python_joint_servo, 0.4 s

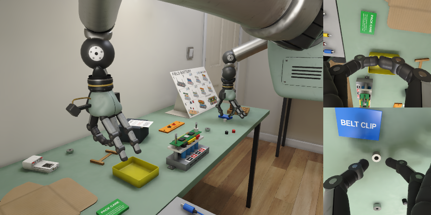R joints 96 70 -122 101 -65 -3 -60, 446 -448 44, 0 -1 -100, -100 0 0, 28, tips 0 -24 145, 23 98 133, 0 22 147, -23 99 132. L joints 119 69 -124 114 -80 6 -47, 442 397 175, -1 0 -100, 100 0 -1, 0, tips 0 10 128, 23 -91 138, 0 -4 130, -23 -91 138. Torso joints 743. Base. Camera -1 737 428, 58 -77 -27, -80 -60 -1
right.servo_j([1.683, 1.223, -2.123, 1.767, -1.128, -0.054, -1.048])
right.gripper.move(0.028)
right.move_thumb(0.000, -0.024, 0.145)
right.move_index(0.023, 0.098, 0.133)
right.move_middle(0.000, 0.022, 0.147)
right.move_ring(-0.023, 0.099, 0.132)
left.servo_j([2.073, 1.205, -2.167, 1.996, -1.395, 0.110, -0.821])
left.gripper.move(0.000)
left.move_thumb(0.000, 0.010, 0.128)
left.move_index(0.023, -0.091, 0.138)
left.move_middle(0.000, -0.004, 0.130)
left.move_ring(-0.023, -0.091, 0.138)
torso.move(0.743)
base.move(0.000, 0.000, 0.000)

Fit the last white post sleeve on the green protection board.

right.servo_j([1.628, 1.197, -2.130, 1.736, -1.069, -0.067, -1.054])
right.gripper.move(0.029)
right.move_index(0.023, 0.103, 0.129)
right.move_middle(0.000, 0.022, 0.146)
right.move_ring(-0.023, 0.103, 0.128)
left.move_thumb(0.000, 0.009, 0.128)
left.move_middle(0.000, -0.002, 0.129)
